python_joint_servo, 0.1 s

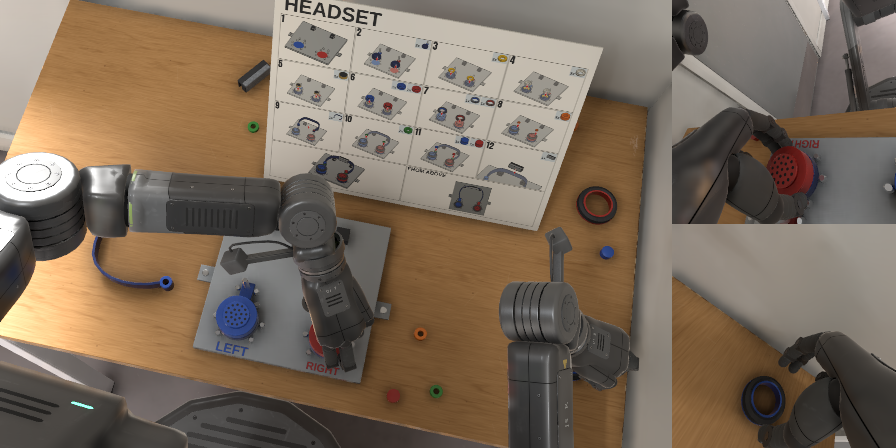R joints 0 35 2 113 -2 -112 89, 333 -467 45, 0 0 -100, 0 -100 0, 68, tips 14 5 124, 23 88 126, 7 89 125, -10 40 66, -21 39 60. L joints 64 2 -90 79 100 -71 -75, 285 -127 41, -3 -1 -100, 83 56 -3, 50, tips 15 -14 124, 24 -78 125, 7 -79 125, -10 -43 56, -22 -42 51. Torso joints 301. Base. Camera 55 -177 1083, 35 7 -93, 21 -98 1
right.servo_j([-0.003, 0.616, 0.031, 1.980, -0.032, -1.948, 1.546])
right.gripper.move(0.068)
right.move_thumb(0.014, 0.005, 0.124)
right.move_index(0.023, 0.088, 0.126)
right.move_middle(0.007, 0.089, 0.125)
right.move_ring(-0.010, 0.040, 0.066)
right.move_little(-0.021, 0.039, 0.060)
left.servo_j([1.110, 0.029, -1.572, 1.375, 1.740, -1.248, -1.316])
left.gripper.move(0.050)
left.move_thumb(0.015, -0.014, 0.124)
left.move_index(0.024, -0.078, 0.125)
left.move_middle(0.007, -0.079, 0.125)
left.move_ring(-0.010, -0.043, 0.056)
left.move_little(-0.022, -0.042, 0.051)
torso.move(0.301)
base.move(0.000, 0.000, 0.000)

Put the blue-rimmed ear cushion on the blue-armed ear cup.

right.gripper.move(0.069)
right.move_thumb(0.015, 0.005, 0.124)
left.servo_j([1.114, 0.000, -1.572, 1.336, 1.755, -1.288, -1.376])
left.gripper.move(0.035)
left.move_thumb(0.013, -0.028, 0.122)
left.move_index(0.024, -0.072, 0.124)
left.move_middle(0.006, -0.071, 0.124)
left.move_ring(-0.010, -0.044, 0.056)
left.move_little(-0.021, -0.041, 0.051)
